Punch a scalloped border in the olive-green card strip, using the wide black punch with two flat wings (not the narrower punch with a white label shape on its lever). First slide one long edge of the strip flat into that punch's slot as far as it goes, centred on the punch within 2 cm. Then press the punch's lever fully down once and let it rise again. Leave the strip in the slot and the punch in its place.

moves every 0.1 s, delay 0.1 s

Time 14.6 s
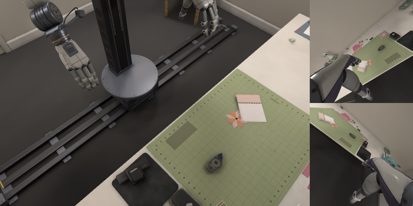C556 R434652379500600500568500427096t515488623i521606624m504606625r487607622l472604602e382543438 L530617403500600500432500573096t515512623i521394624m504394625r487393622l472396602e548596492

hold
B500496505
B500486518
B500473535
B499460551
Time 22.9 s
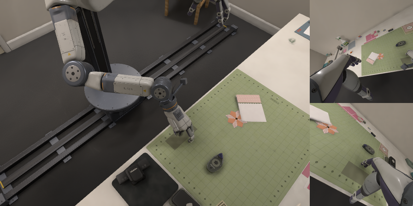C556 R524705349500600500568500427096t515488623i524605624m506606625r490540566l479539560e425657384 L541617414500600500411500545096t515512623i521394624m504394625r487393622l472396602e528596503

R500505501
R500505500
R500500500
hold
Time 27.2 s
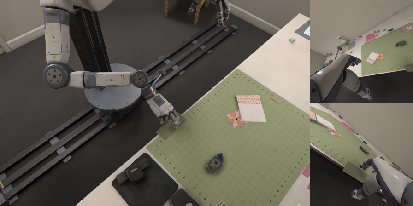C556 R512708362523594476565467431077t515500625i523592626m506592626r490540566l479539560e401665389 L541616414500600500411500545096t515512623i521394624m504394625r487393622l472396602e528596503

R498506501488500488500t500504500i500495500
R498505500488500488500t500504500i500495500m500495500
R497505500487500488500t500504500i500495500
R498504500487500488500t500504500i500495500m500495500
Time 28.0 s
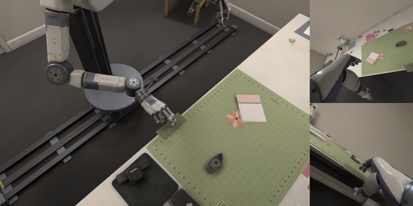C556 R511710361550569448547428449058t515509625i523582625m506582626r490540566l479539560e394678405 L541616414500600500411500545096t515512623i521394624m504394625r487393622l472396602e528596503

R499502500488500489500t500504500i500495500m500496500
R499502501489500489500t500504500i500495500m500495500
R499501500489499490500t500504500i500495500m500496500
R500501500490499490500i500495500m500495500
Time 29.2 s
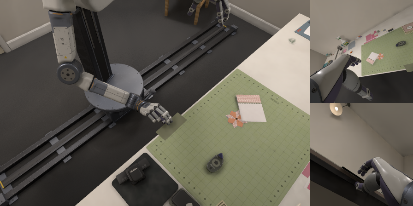C556 R510710360567525430517403482024t516526625i523565625m507565626r490540566l479539560e403681409 L541617414500600500411500545096t515512623i521394624m504394625r487393622l472396602e528596503

Rt500503499i500498499m500498499r500501500l501500500
Rt500507498i500497499m500497499r500501498l500500499
Rt500508498i500497499m500497499r500500497l501500497
Rt499501501i500498501m500498501r500500501l500500501
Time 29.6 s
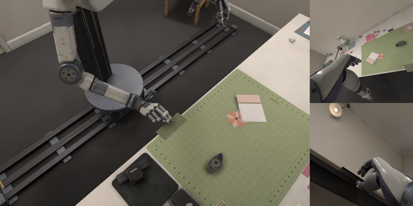C556 R511710360567524430517403483015t516532623i523562624m506562624r490541565l479539559e404681409 L541617414500600500411500545096t515512623i521394624m504394625r487393622l472396602e528596503

R500501499500499500500
Rt499498502i500498501m500498501l500500502
Rt500502501i500496500m500496501
Rt500504500i500495500m500496500
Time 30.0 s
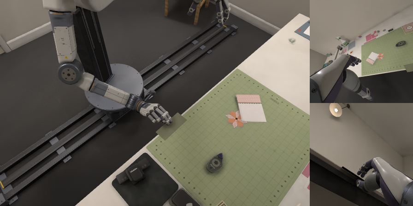C556 R511710360568524431517403483012t515533624i523560625m507560625r490541566l479539560e404681409 L541617414500600500411500545096t515512623i521394624m504394625r487393622l472396602e528596503

Rt500505500i500495500m500495500
Rt500505500i500495500m500494500
Rt500504500i500495500
Rt500505500
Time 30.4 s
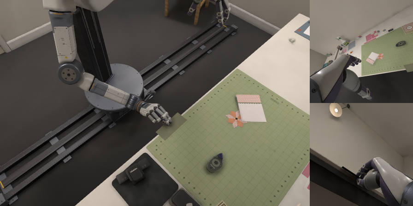C556 R511710360568524431517403483002t515537624i523555626m507555625r490541566l479539560e404681409 L541617414500600500411500545096t515512623i521394624m504394625r487393622l472396602e528596503

Rt500503499i500499499m500498499
Rt501508497i499497498m499496497r500500498l500500498
Rt501511495i499495497m499494496r500500497
Rt501511496l501500497
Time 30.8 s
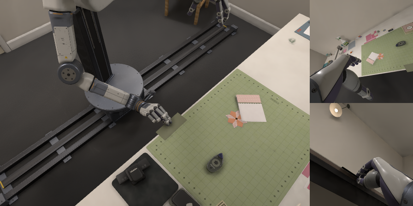C556 R510710360568524431517403483000t515539625i524553625m507552626r490541566l479539559e404681409 L541616414500600500411500545096t515512623i521394624m504394625r487393622l472396602e528596503

Rr500500497
R499496500r500500497l501501497
R497489499501501501500
R494483497502501502500r499500497l500500498
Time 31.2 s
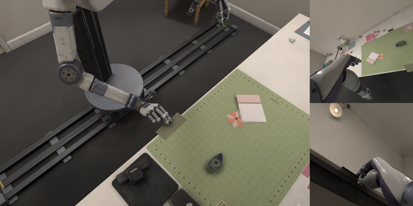C556 R511710360568524431517403483000t515540624i524552625m506552625r491540563l479539557e404681408 L541616414500600500411500545096t515512623i521394624m504394625r487393622l472396602e528596503

R492480495502502502500r499500497l500500498
R488482493503503502500
R484487488503503502500r500501497l500501498
R477491481504504503500
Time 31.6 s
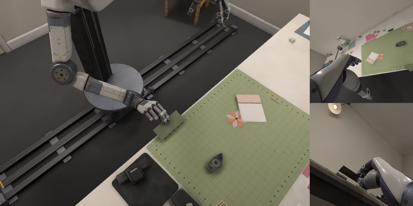C556 R508703359566527430519404480000t515541624i524552625m506552625r490540559l479540554e397679407 L541616414500600500411500545096t515512623i521394624m504394625r487393622l472396602e528596503

R470493474504504504500
R463494469505505504500i498495499r500501499l500501499
R459494465505505504500
R456495462506505504500
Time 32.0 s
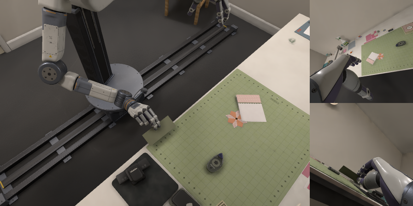C556 R496700349560536428523407472000t515541624i524552625m506552625r490541557l478541552e386674403 L541617414500600500411500545096t515512623i521394624m504394625r487393622l472396602e528596503

R455495461505505504500i499494498r500501499
R458496463505505504500
R461496465505505504500
R467496470504504503500
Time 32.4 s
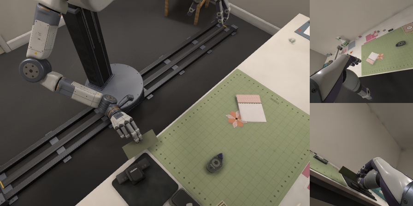C556 R480698335553543427525410465000t515541624i524552626m506552625r490542556l478542551e374665398 L541617414500600500411500545096t515512623i521394624m504394625r487393622l472396602e528596503

R473497476503503503500
R481498484502502502500e491485492
hold
R498500498
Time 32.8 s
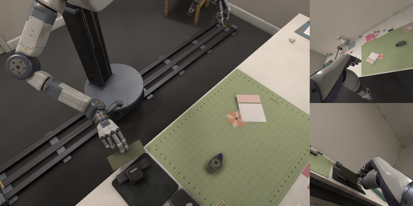C556 R467697323548550428527413459000t515540624i524551625m506552625r490542556l478542551e368657394 L541616414500600500411500545096t515512623i521394624m504394625r487393622l472396602e528596503

R500501500500501500500
hold
R500500500
hold
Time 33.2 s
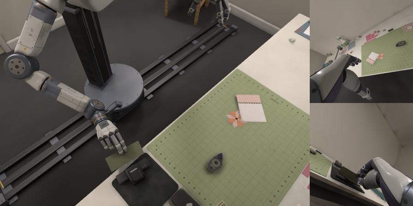C556 R466697323547550427527413458000t515540624i524551625m506552625r490542556l478542551e368657394 L541617414500600500411500545096t515512623i521394624m504394625r487393622l472396602e528596503

R501501498
R502502496501499499500
R503503494
R503503494501499498500
